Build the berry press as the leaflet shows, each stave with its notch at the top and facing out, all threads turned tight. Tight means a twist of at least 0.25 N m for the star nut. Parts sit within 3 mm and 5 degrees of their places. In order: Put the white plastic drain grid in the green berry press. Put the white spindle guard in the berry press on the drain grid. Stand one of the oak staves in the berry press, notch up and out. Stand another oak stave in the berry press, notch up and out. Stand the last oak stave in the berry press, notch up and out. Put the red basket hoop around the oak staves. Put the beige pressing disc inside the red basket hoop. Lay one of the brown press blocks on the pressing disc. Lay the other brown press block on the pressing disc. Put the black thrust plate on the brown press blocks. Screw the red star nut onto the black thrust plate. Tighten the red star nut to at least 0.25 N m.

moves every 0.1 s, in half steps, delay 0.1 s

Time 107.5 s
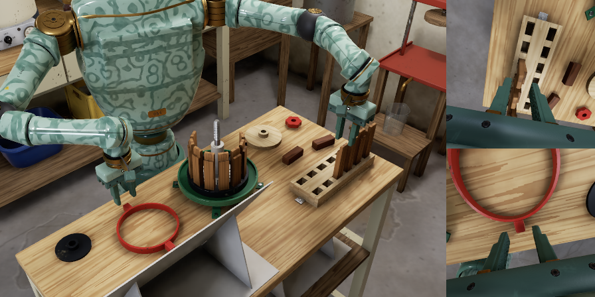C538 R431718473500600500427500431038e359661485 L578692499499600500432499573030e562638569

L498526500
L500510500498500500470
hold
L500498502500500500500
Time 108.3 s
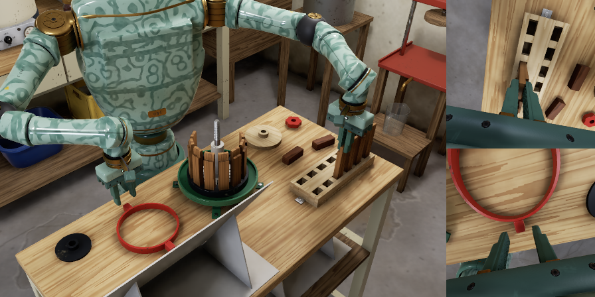C538 R431718473500600500427500431038e359661485 L578698499500600500432500573009e562641570

L498460500
L497444503
L491442504
L467446515
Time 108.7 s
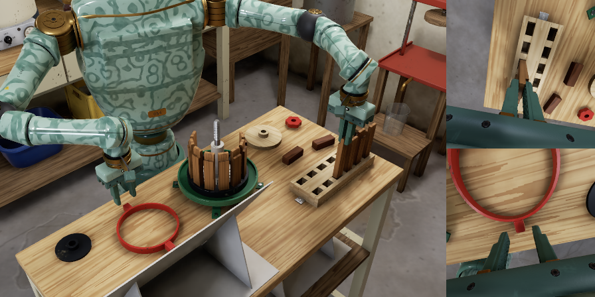C538 R431718473500600500427500431038e359661485 L578689499500600500432500573009e562638570

L437454526
L411458539
L396460547
L387464549
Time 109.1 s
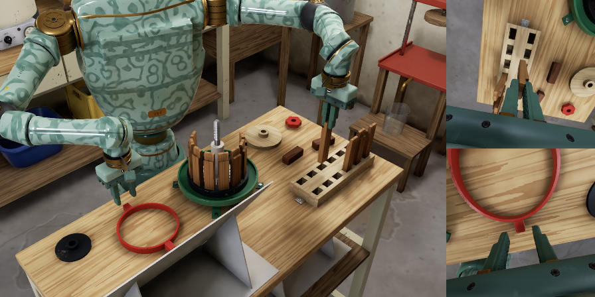C538 R431718474500600500427500431038e359661485 L563680505501600499432501573009e564633576

L384466548
L382466540
L381464534
L378464525
